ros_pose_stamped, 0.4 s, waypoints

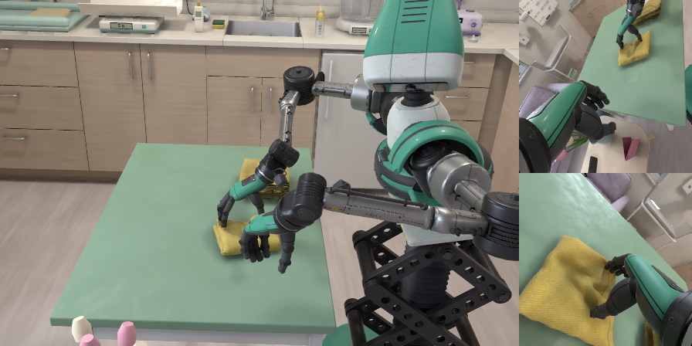R 485 5 27, 0 0 -100, 99 10 0, 87, tips 14 -4 124, 21 98 125, 4 98 125, -13 98 122, -27 97 106. L 411 397 187, -1 0 -100, -64 77 0, 39, tips 15 -20 124, 21 -74 125, 4 -74 125, -12 -75 122, -27 -76 109. Base. Camera 439 1315 850, 0 -89 -46, -100 -2 3
right_pose: {position: {x: 0.4850, y: 0.0047, z: 0.0273}, orientation: {x: -0.671, y: -0.742, z: -0.001, w: 0.002}}
right_gripper: {position: 0.0870}
right_thumb: {thumb_x: 0.0145, thumb_y: -0.0043, thumb_z: 0.1242}
right_index: {index_x: 0.0209, index_y: 0.0977, index_z: 0.1254}
right_middle: {middle_x: 0.0040, middle_y: 0.0977, middle_z: 0.1252}
right_ring: {ring_x: -0.0128, ring_y: 0.0983, ring_z: 0.1217}
right_little: {little_x: -0.0274, little_y: 0.0971, little_z: 0.1061}
left_pose: {position: {x: 0.4114, y: 0.3965, z: 0.1873}, orientation: {x: 0.338, y: -0.941, z: -0.001, w: 0.003}}
left_gripper: {position: 0.0391}
left_thumb: {thumb_x: 0.0145, thumb_y: -0.0200, thumb_z: 0.1243}
left_index: {index_x: 0.0212, index_y: -0.0740, index_z: 0.1252}
left_middle: {middle_x: 0.0038, middle_y: -0.0740, middle_z: 0.1252}
left_ring: {ring_x: -0.0124, ring_y: -0.0747, ring_z: 0.1216}
left_little: {little_x: -0.0274, little_y: -0.0764, little_z: 0.1094}
base: {forward: 0.0000, left: 0.0000, turn_left: 0.000}

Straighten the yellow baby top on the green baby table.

right_pose: {position: {x: 0.4840, y: 0.0059, z: 0.0423}, orientation: {x: -0.658, y: -0.753, z: -0.001, w: 0.002}}
right_gripper: {position: 0.0737}
right_thumb: {thumb_x: 0.0145, thumb_y: 0.0047, thumb_z: 0.1242}
right_index: {index_x: 0.0209, index_y: 0.0898, index_z: 0.1254}
right_middle: {middle_x: 0.0040, middle_y: 0.0897, middle_z: 0.1252}
right_ring: {ring_x: -0.0128, ring_y: 0.0903, ring_z: 0.1217}
right_little: {little_x: -0.0274, little_y: 0.0891, little_z: 0.1091}
left_gripper: {position: 0.0392}
left_thumb: {thumb_x: 0.0146, thumb_y: -0.0197, thumb_z: 0.1243}
left_middle: {middle_x: 0.0039, middle_y: -0.0741, middle_z: 0.1251}
left_ring: {ring_x: -0.0123, ring_y: -0.0748, ring_z: 0.1216}
left_little: {little_x: -0.0274, little_y: -0.0766, little_z: 0.1094}
